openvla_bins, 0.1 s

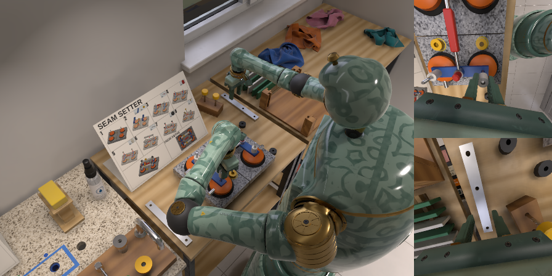R 130 -201 1552, -3 64 77, -73 51 -45, 40. L 53 122 1179, -2 64 77, 51 67 -54, 20. Base. Camera 1123, 2 -64 -77

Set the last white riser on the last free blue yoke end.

128 128 128 128 128 128 92 128 131 131 128 128 128 39 128 128 128
